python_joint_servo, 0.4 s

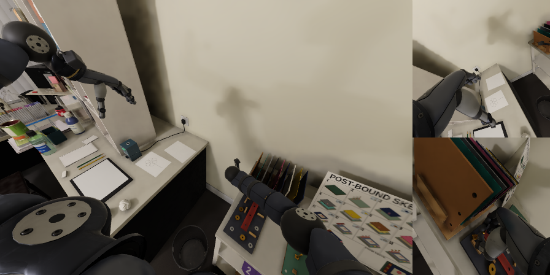R joints 60 -18 -103 33 -137 93 -45, 557 5 38, 3 -8 -100, 32 -94 9, 0, tips 17 36 106, 19 53 108, 7 43 72, -10 40 64, -21 39 58. L joints 61 115 -37 108 109 -73 2, 360 523 513, 0 0 -100, -100 0 0, 96, tips 15 12 123, 21 -106 124, 4 -106 125, -13 -107 122, -28 -104 102. Torso joints 798. Base. Camera 125 42 740, 67 37 -64, 48 -88 0
right.servo_j([1.042, -0.306, -1.791, 0.570, -2.383, 1.627, -0.790])
right.gripper.move(0.000)
right.move_thumb(0.017, 0.036, 0.106)
right.move_index(0.019, 0.053, 0.108)
right.move_middle(0.007, 0.043, 0.072)
right.move_ring(-0.010, 0.040, 0.064)
right.move_little(-0.021, 0.039, 0.058)
left.servo_j([1.057, 2.009, -0.650, 1.883, 1.905, -1.271, 0.036])
left.gripper.move(0.096)
left.move_thumb(0.015, 0.012, 0.123)
left.move_index(0.021, -0.106, 0.124)
left.move_middle(0.004, -0.106, 0.125)
left.move_ring(-0.013, -0.107, 0.122)
left.move_little(-0.028, -0.104, 0.102)
torso.move(0.798)
base.move(0.000, 0.000, 0.000)

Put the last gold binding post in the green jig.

right.servo_j([1.053, -0.293, -1.787, 0.602, -2.378, 1.644, -0.783])
right.move_thumb(0.017, 0.039, 0.105)
right.move_index(0.019, 0.050, 0.107)
right.move_middle(0.007, 0.043, 0.069)
right.move_ring(-0.010, 0.041, 0.061)
right.move_little(-0.021, 0.040, 0.055)
